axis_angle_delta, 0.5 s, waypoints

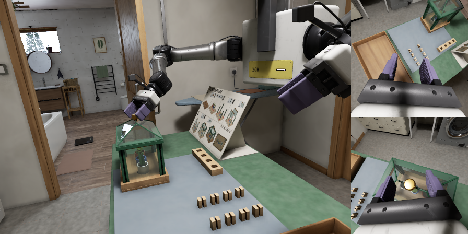R 611 -165 255, 79 21 -57, 26 -97 0, 70. L 475 373 362, 49 -59 -64, -77 -64 -1, 53. Camera 827 622 450, -43 -87 -26, -88 46 -9

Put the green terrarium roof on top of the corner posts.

right position: -7.0 -1.8 8.8
left position: 0.0 0.0 0.0; rotation: 0.02 -0.04 1.00 0.1
